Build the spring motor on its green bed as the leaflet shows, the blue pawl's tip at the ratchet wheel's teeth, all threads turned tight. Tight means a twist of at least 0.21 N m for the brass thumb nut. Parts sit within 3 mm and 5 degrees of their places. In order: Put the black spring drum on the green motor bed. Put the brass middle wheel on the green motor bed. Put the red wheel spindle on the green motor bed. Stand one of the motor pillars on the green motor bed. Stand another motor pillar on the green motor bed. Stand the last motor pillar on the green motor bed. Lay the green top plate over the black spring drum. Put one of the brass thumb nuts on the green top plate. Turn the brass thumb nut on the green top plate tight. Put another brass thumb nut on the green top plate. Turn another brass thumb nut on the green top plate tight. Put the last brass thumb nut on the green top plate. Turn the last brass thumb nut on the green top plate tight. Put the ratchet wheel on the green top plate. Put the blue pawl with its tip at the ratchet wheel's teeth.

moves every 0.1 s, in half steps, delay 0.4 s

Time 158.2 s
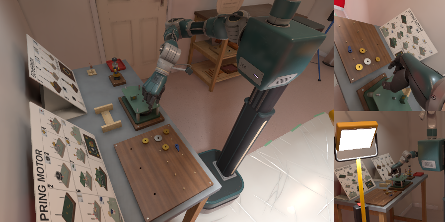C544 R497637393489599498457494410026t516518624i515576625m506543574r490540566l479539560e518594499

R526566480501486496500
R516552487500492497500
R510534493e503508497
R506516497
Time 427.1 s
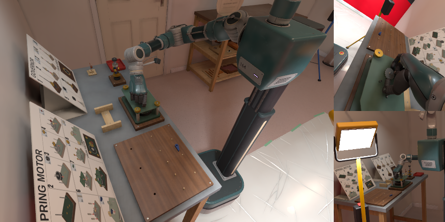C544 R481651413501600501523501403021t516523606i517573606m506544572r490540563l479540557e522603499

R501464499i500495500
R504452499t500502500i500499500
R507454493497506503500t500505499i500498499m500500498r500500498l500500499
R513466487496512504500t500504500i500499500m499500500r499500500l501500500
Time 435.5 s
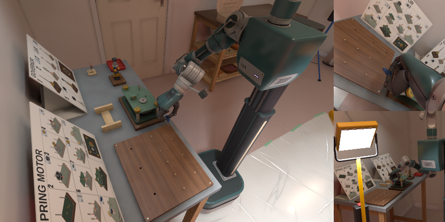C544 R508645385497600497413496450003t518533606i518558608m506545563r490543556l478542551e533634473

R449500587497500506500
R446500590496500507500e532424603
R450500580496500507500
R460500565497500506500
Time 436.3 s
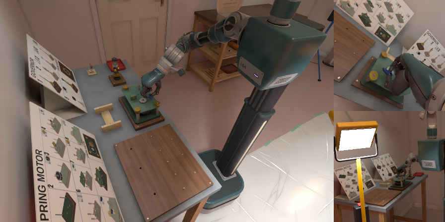C544 R488643416491599494414490451003t517534606i518558608m506545563r490543556l478542551e540613508

R501502501
hold
hold
hold
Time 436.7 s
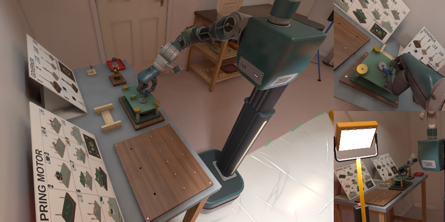C544 R484645422490599494414488451003t517534606i518558608m506545563r490543556l478542551e543608513

hold
R503500497500502500500
R503504497500504500500
R503506497
R503508497501502501500
R501508499
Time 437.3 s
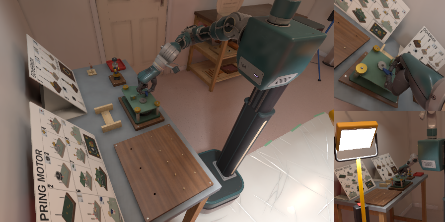C544 R484645423490599494414488451003t517534606i518558608m506545563r490543556l478542551e543608514

R503510500
R504510499
R504510499
R501510499
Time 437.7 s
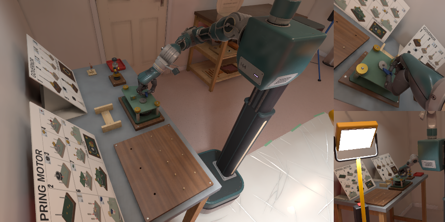C544 R484646422489599494413488452003t517534606i518558608m506545563r490543556l478542551e543609513

R501510499
R503510497
R504510499
R504510499
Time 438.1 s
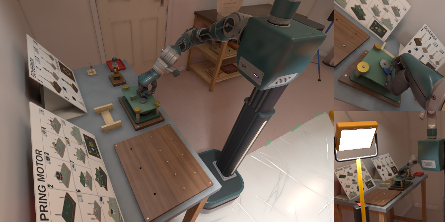C544 R484649422489599494413488453003t517534606i518558608m506545563r490543556l478542551e544610513

R503508500
R501498499
hold
hold
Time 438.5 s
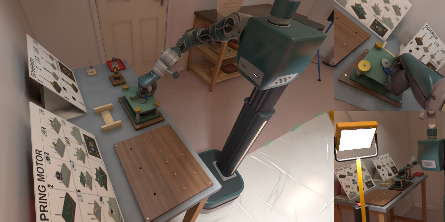C544 R484651422489599494413487452003t517534606i518559608m506545563r490543556l478542551e545611512

hold
hold
hold
R503500500500506500500
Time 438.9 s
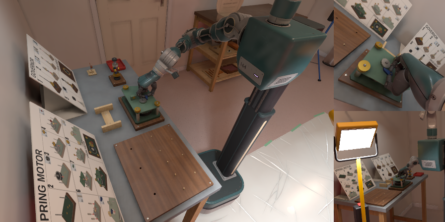C544 R484651422489599494413488453003t516534606i518559608m506545563r490543556l478542551e545611512

R503498500500510500500
R504498499500512500500
R503500497500512500500
R503500497
hold
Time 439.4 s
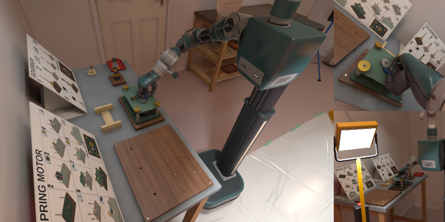C544 R484651422489599494412488454003t516534606i518559608m506545563r490543556l478542551e545611512

hold
Rt500502499i501496498
Rt499500500i500499500
Rt500499500i500501500
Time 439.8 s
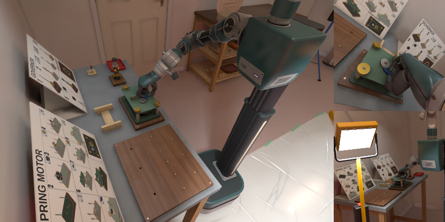C544 R484651422489599495409488460003t516534606i518559608m506545563r490543556l478542551e545614510

Rt500498500i500502500
Rt501497501i500502500
Rt500498500
Rt500498500
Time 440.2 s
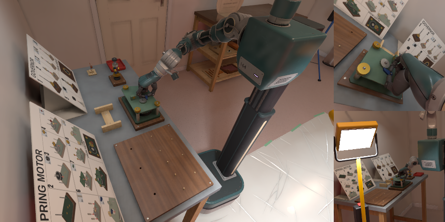C544 R484651422489599495409488460003t516534606i518559609m506545563r490543556l478542551e545614510

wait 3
R503496500
R503492500
R501488499t500501500i499502499m500499503r500499502l500499501
R503482497t501501500i500501499m500499506r501497503l500500503
R503478497m500500507r500499505l500499503
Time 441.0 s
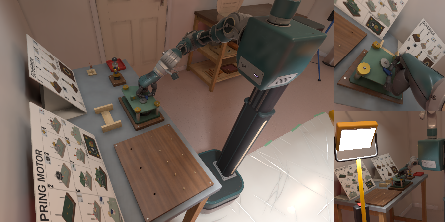C544 R484651422489599495409488460008t516530606i518561609m506545563r490543556l478542551e545614510

R501478499m500500506r500499503l501498506
R501482499m500500506r500501505
Rt500500501r500499505l500500503
Rr500499505l500500502
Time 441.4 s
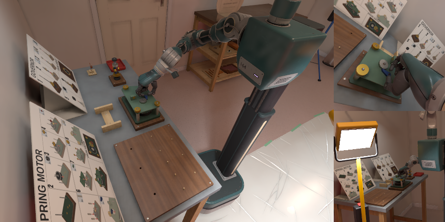C544 R484648422489599495409488460007t517531606i518563608m506544567r490541558l478541553e544613511

Rm500500501
hold
R501492499t500494501i499506500l501500501
R503480500t499489500i498511500
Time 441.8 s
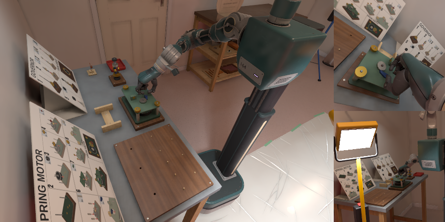C544 R484646422489599495409488460007t517531606i518563608m506543573r490541564l478540558e543612511

R503466503501496501500t498485501i497516501
R504454507503492500500t498484508i498515508
R504440516504486501500t498488508i499511508
R503426523507478501500t498493506
R504416530507472501500i500502502
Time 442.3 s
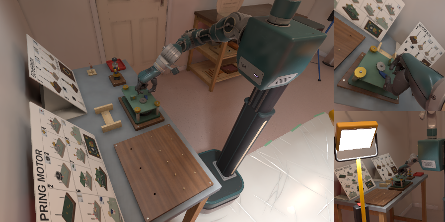C544 R484644423489599495409488460014t517526607i517568608m506543574r490540566l479539559e543612511

R504410538510468501500
R507422541510468501500t501499500
R505442540507472501500
R505466534506476500500
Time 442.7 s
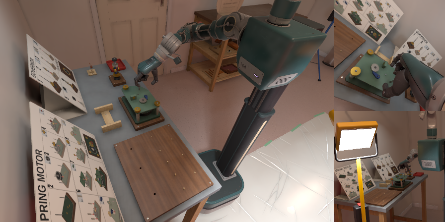C544 R484632426488599497414488451038t515510615i515584616m506543574r490540566l479539559e541602515

R503484528507478501500
R504496527506476503500
R504500530507472504500
R504498533508468506500
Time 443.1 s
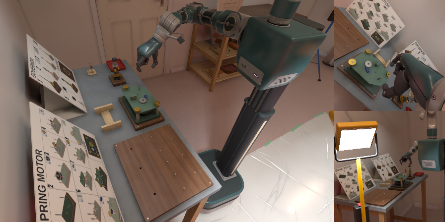C544 R485616435487599501427491432040t515509615i515584617m506543574r490540566l479539559e545575525

R504500533508466506500
R503500531508466506500
R505500528508466506500
R507500524508466506500
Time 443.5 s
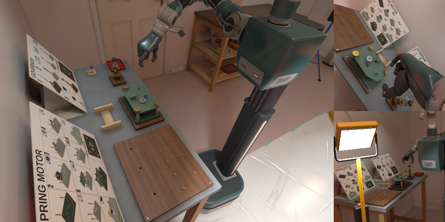C544 R485614441485599504441494420040t515509615i515584617m506543574r490540566l479539559e551549525

R507500518506470506500
R506500511504478504500
R504500507504486501500
R504500504504492501500
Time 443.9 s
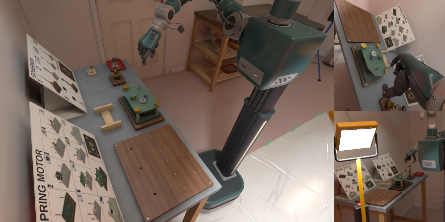C544 R485614449479598505462497407040t515509615i515584617m506543574r490540566l479539559e556544526

hold
R503498500500498500500
hold
hold
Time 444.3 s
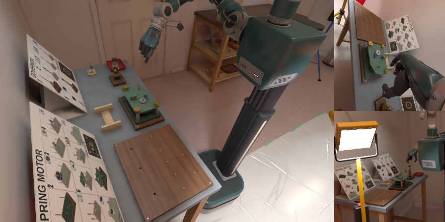C544 R486614452476597505478499402040t515509615i515584617m506543574r490540566l479539559e558546527

hold
hold
hold
hold
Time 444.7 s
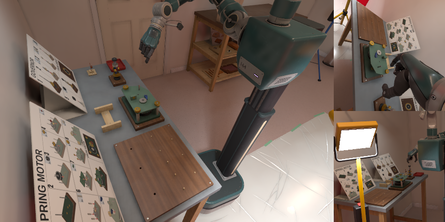C544 R486614453475597505481500402040t515509615i515584617m506543574r490540566l479539559e558546527

hold
hold
hold
hold
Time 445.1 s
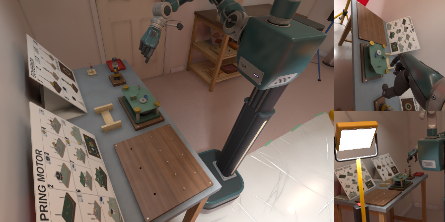C544 R486614453475597505480500402040t515509615i515584617m506543574r490540566l479539559e558546527

hold
hold
hold
hold
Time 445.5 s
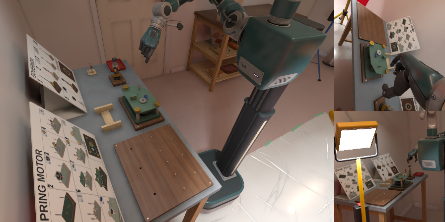C544 R486614453475597505480500402040t515509615i515584617m506543574r490540566l479539559e558546527

done
